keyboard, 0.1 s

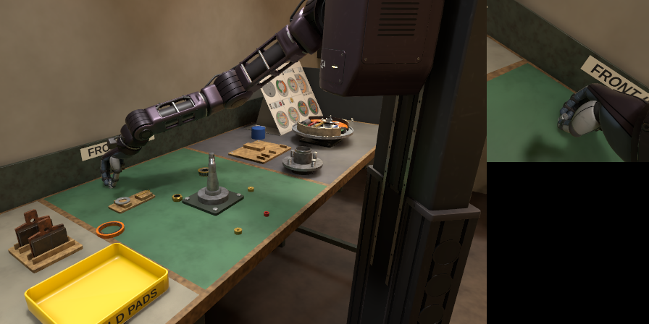R -369 395 869, -12 98 -17, -80 0 60, 7, tips 13 29 104, 20 49 105, 6 49 105, -8 34 54, -18 33 49. Base. Camera 412, 0 36 93, 100 0 0

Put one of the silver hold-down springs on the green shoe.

> r2 x7
